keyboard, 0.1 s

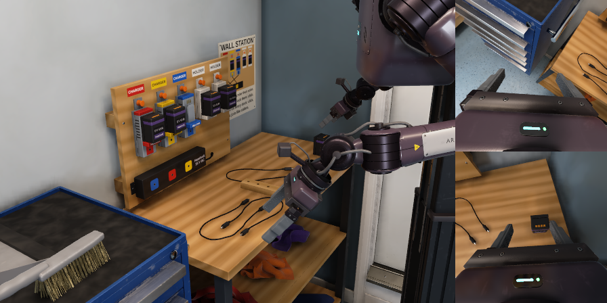R 377 568 1686, -51 74 44, 66 1 75, 78. L 74 495 832, -64 76 7, 9 -1 100, 110. Base. Camera 719, -1 37 93, 100 3 0

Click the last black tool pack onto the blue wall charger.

R> d6 f15 w3
